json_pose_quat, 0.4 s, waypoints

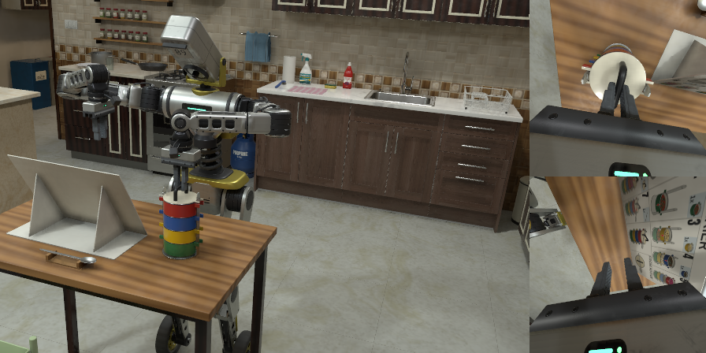R 340 -250 316, -1 0 -100, 100 -1 -1, 24. L 438 105 224, -1 0 -100, 0 -100 0, 11. Base. Camera 1790 800 786, -90 -28 -32, -32 95 6
{"right": {"position": [0.340, -0.250, 0.316], "rotation": [0.005, -0.711, -0.704, 0.004], "gripper": 0.024}, "left": {"position": [0.438, 0.105, 0.224], "rotation": [0.002, 1.000, -0.002, -0.005], "gripper": 0.011}, "base": [0.000, 0.000, 0.000]}

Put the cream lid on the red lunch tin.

{"left": {"position": [0.438, 0.105, 0.225], "gripper": 0.036}}
